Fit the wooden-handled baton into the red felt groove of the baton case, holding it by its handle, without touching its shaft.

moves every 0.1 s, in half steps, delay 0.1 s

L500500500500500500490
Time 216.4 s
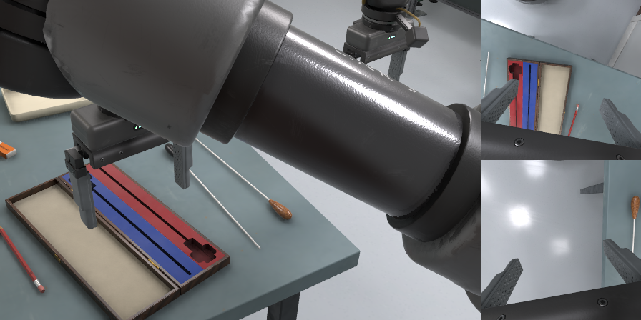C536 R558622465500600500421500438110e617537462 L475609377500600500421500438110e478523318

L510504510
L526512528500500500482
L547522548
L563530564500502500490
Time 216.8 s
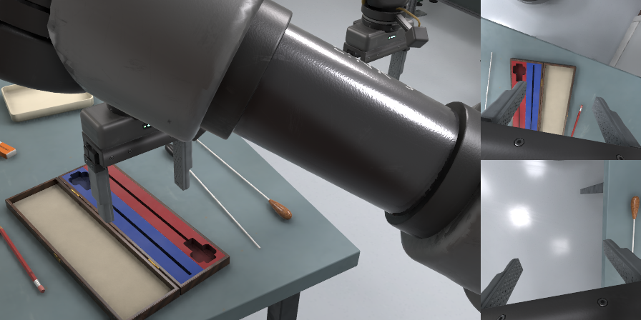C536 R558621465500600500421500438110e617537462 L479612381500600500421500438090e478524323

L571534575
L575536577500502500490e525512590
L574536576e528512587
L574538576500502500490e532518589
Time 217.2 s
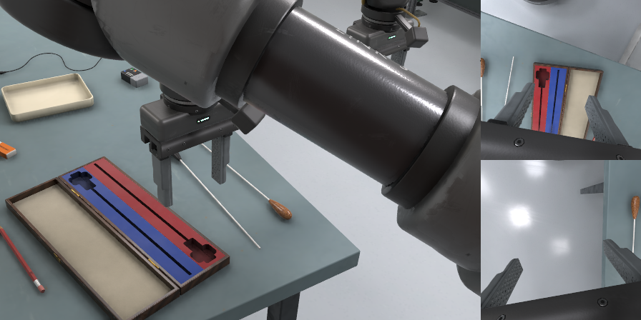C536 R558622466500600500421500438110e617537462 L493618396500600499421500439069e483527339

L575540577e534526588
L574542576502502499490e537532586
L571542575e542532583
L570544573502500499491e547534582
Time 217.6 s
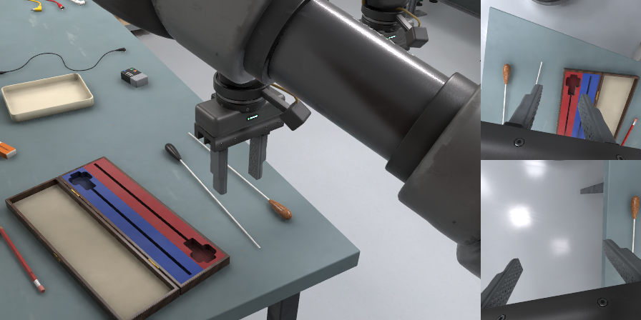C536 R558622466500600500421500438110e617537462 L507626410500600500420500440049e490532356

L569548572e554534582
L570552571501502502500e554546579
L565556567e547566569
L559560561
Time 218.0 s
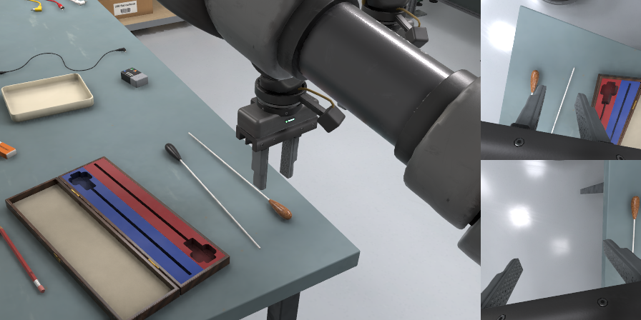C536 R558622466500600500421500438110e617537462 L520636424500600500420500440040e500541372

L543558545
L526548528
L513532513
L504516502
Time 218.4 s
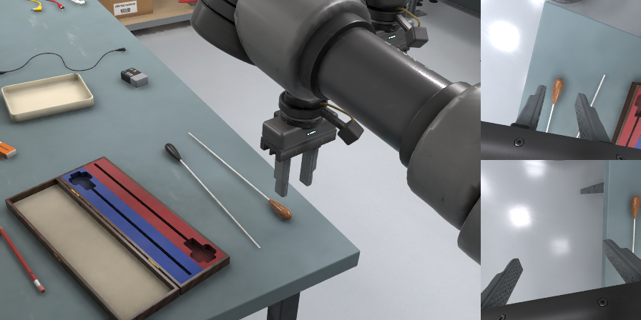C536 R558622466500600500421500438110e617537462 L526646431500600500420500440040e507550379

hold
hold
hold
L494520509500500500492
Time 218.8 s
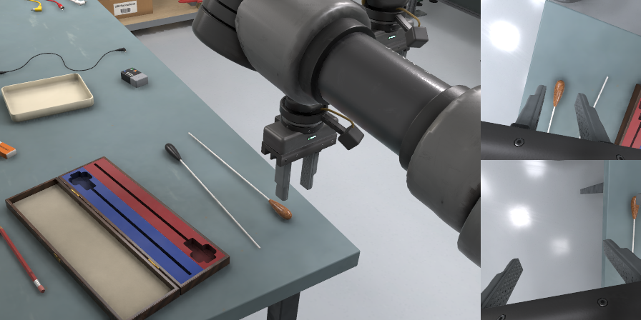C536 R558622465500600500421500438110e617537462 L526647430500600500420500440040e506551379

L489540515
L487558513e507556510
L491560508
L495552503
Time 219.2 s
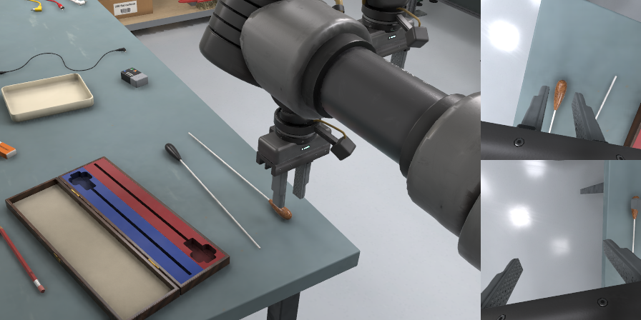C536 R558622466500600500421500438110e617537462 L525656433500600500420500440032e508559381

L498536501
R502498499 L500518500
hold
hold
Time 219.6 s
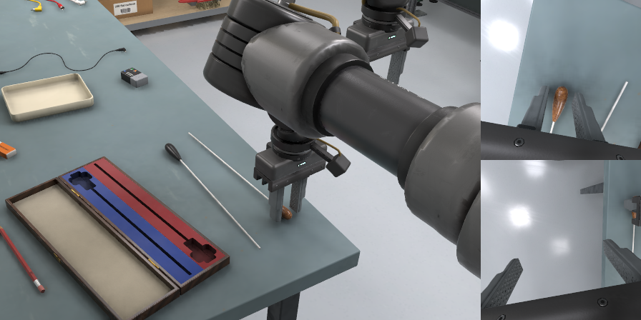C536 R558621465500600500421500438110e617537462 L524661433500600500420500440032e509563381

hold
L500500500500500500481
hold
hold
hold
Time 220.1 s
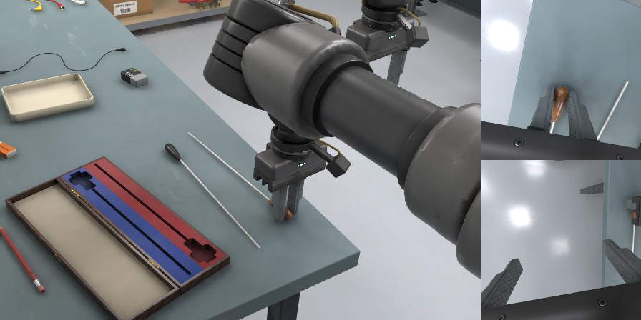C536 R558621465500600500421500438110e617537462 L524661433500600500420500440017e509563381

L499490498
L498476497
L488456489
L473444475500498500500
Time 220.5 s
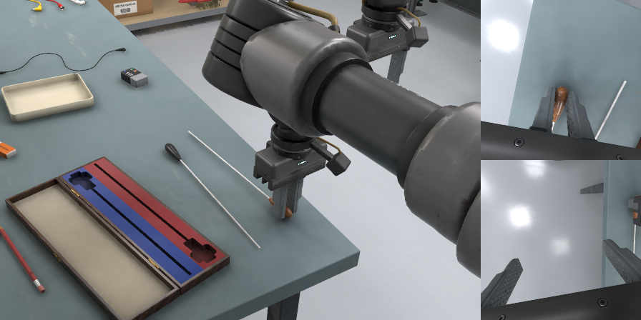C536 R558622466500600500421500438110e617537462 L524658433500600500420500441017e507560380

L455442458500494500500
L441456446499492498500
L434474439499490498500e438474438
L427486436499490498500e441480436
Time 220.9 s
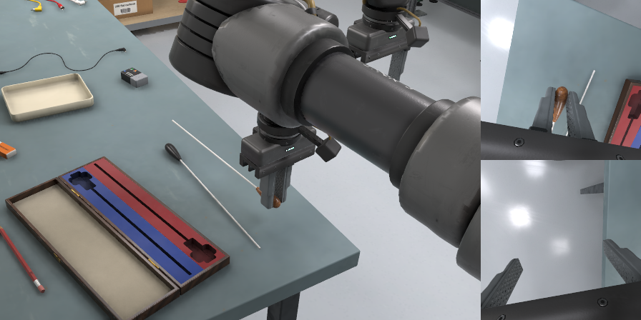C536 R558621465500600500421500438110e617537462 L515649425500600500422500438017e496554370

L429496435500490500500e447490437
L430504437500490500500e448500434
L434512439500492500500e457502440
L441518446500494500500
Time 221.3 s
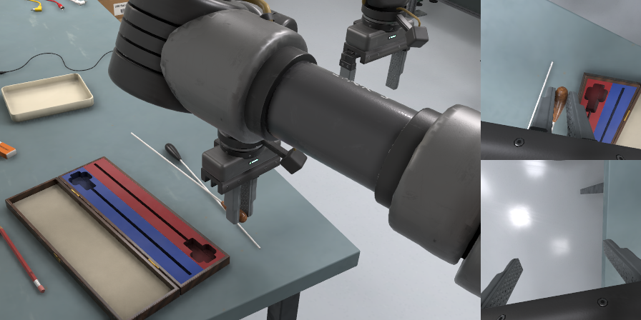C536 R558621466500600500421500438110e617537462 L501648413500600500426500432017e486553357

L456522460498496501500
L471522476
L485520486
hold
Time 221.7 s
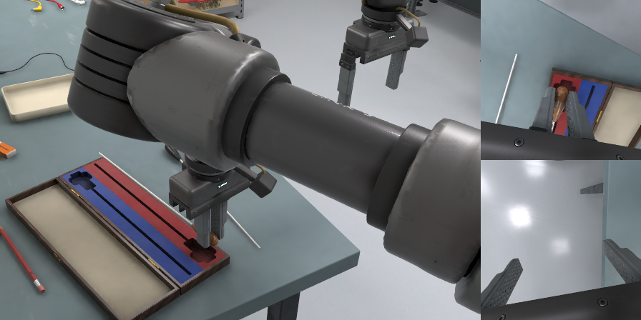C536 R558621465500600500421500438110e617537462 L493652405500600500428500431017e483555352

hold
hold
L500506500
L500514500
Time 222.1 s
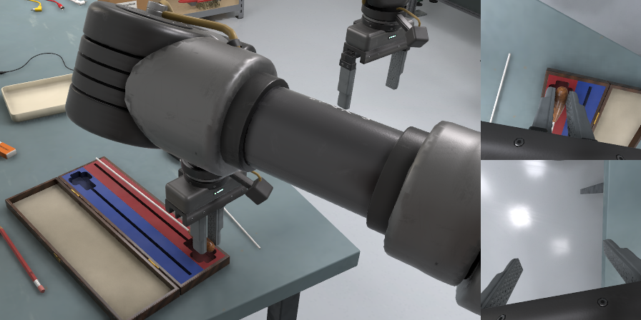C536 R558621465500600500421500438110e617537462 L493653405500600500428500431017e483555352

L499520498
L500520500
L500516500
L500512500
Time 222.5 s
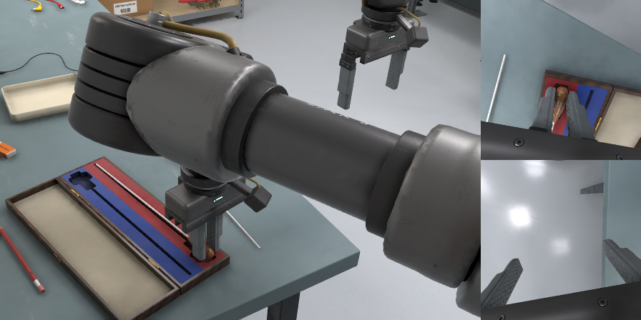C536 R558622465500600500421500438110e617537462 L493657405500600500428500431017e483558353

L498508501
L498504504
L498502504
hold
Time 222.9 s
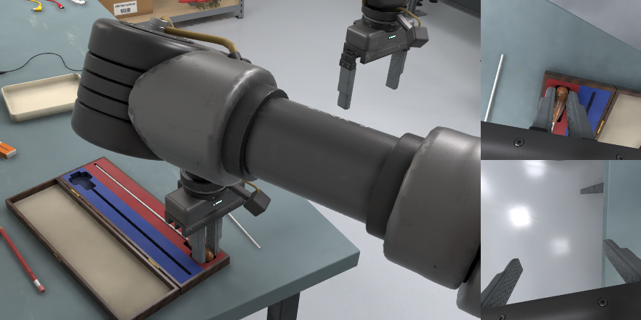C536 R558621465500600500421500438110e617537462 L492658405500600500428500431017e483559353

hold
L500500500502500499510
hold
hold
hold
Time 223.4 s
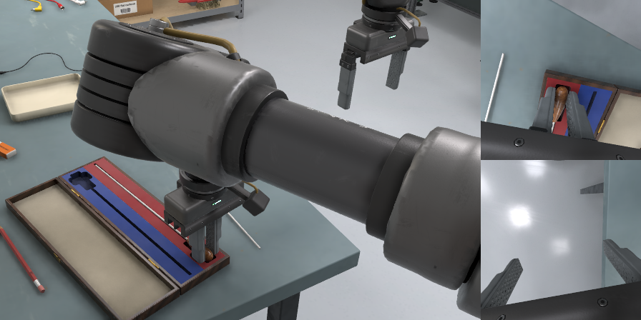C536 R558621465500600500421500438110e617537462 L492658405500600500428501431026e483559353

L499498498500500500517
L501486497
L501470497500500500520
L504446495
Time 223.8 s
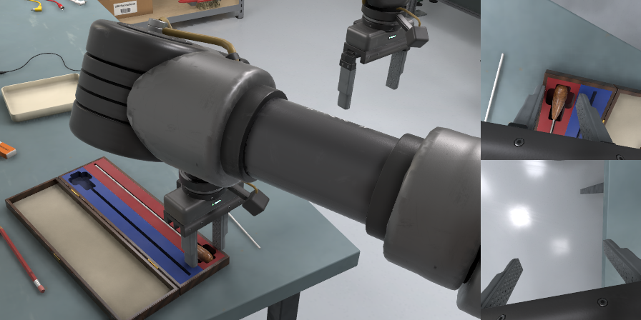C536 R558622466500600500421500438110e617537462 L492657405500600500428501431050e482557352

L508430490500500500521
L514420481e493442476
L519424475498500501505
L523438470
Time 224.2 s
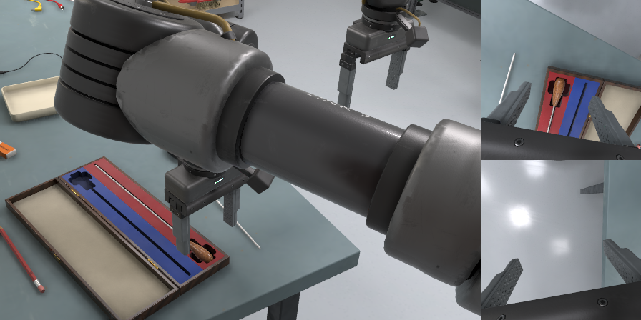C536 R558622465500600500421500438110e617537462 L494644403500600501428501431080e481548348

L521454471
L512476479
hold
hold
